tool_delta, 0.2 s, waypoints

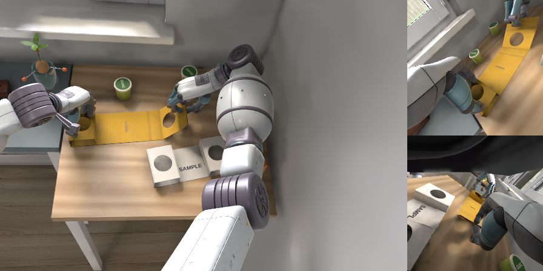R 54 989 669, -25 97 -4, -96 -26 -15, 0, tips 24 43 133, 27 69 135, 9 54 92. L -239 992 610, 0 100 0, -33 0 -94, 62, tips 21 -17 153, 30 -99 155, 6 -100 154. Base. Camera 1051, 11 86 51, 99 -12 0

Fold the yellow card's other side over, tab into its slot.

R498536483513500500500t502513494i503487493m500499493 L499501513500500500501t501499500i500500500m500496501 B500500500
